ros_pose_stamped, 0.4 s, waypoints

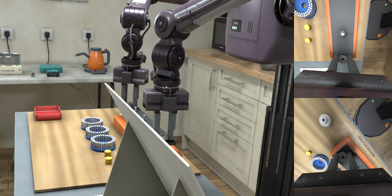R 461 -139 98, 0 0 -100, -80 60 0, 26. L 464 180 98, 0 0 -100, -99 11 0, 27. Base. Camera 828 1040 435, -33 -91 -25, -94 33 5
right_pose: {position: {x: 0.4610, y: -0.1390, z: 0.0976}, orientation: {x: -0.445, y: 0.896, z: -0.001, w: 0.001}}
right_gripper: {position: 0.0264}
left_pose: {position: {x: 0.4639, y: 0.1798, z: 0.0982}, orientation: {x: -0.667, y: 0.745, z: 0.002, w: 0.001}}
left_gripper: {position: 0.0265}
base: {forward: 0.0000, left: 0.0000, turn_left: 0.000}

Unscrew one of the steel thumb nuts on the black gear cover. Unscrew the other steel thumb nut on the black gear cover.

right_pose: {position: {x: 0.4610, y: -0.1394, z: 0.0979}, orientation: {x: -0.784, y: 0.620, z: 0.000, w: 0.001}}
right_gripper: {position: 0.0171}
left_pose: {position: {x: 0.4637, y: 0.1813, z: 0.0995}, orientation: {x: -0.924, y: 0.382, z: 0.001, w: 0.004}}
left_gripper: {position: 0.0172}
